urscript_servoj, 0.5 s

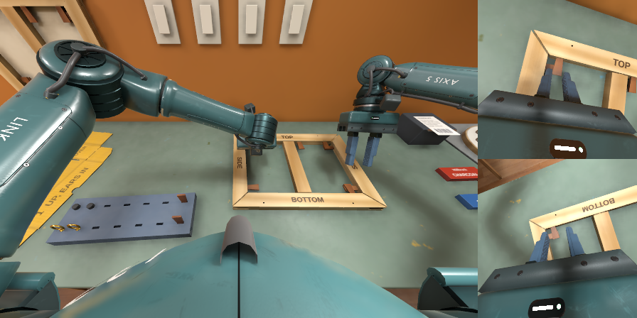R joints 107 53 -112 89 -57 110 -139, 385 -310 909, -58 4 -82, 8 100 0, 34. L joints 102 2 -115 93 -120 69 103, 526 -49 834, 62 1 -78, 2 -100 0, 21. Torso joints 287. Base. Head 0 47. Camera 109 0 1214, 68 0 -73, 0 -100 0
servoj([1.8712, 0.9244, -1.9490, 1.5490, -1.0023, 1.9264, -2.4346]) # right
rq_move(177) # right
servoj([1.7802, 0.0320, -2.0082, 1.6150, -2.0884, 1.2018, 1.8049]) # left
rq_move(206) # left
set_torso([0.287])
set_base([0.000, 0.000, 0.0000])
set_head([0.0001, 0.8220])

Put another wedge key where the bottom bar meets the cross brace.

servoj([1.9641, 1.0132, -1.9446, 1.9156, -1.0395, 1.5175, -1.7236]) # right
rq_move(175) # right
servoj([1.8983, 0.2780, -1.9288, 1.8183, -1.9341, 1.2060, 1.6094]) # left
set_torso([0.288])
set_base([0.000, 0.000, 0.0001])
